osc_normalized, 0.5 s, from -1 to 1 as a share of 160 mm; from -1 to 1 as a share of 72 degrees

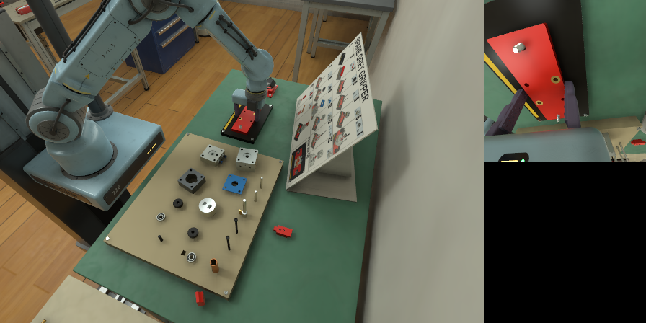R 478 351 2, 0 0 -100, 100 0 0, 62. Base. Camera 712 -303 602, -26 58 -77, 92 38 -2

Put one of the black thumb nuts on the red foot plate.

[0.028, -0.225, 0.220, 0.000, -0.001, 0.162, -0.73, 0.000, 0.000, 0.000]
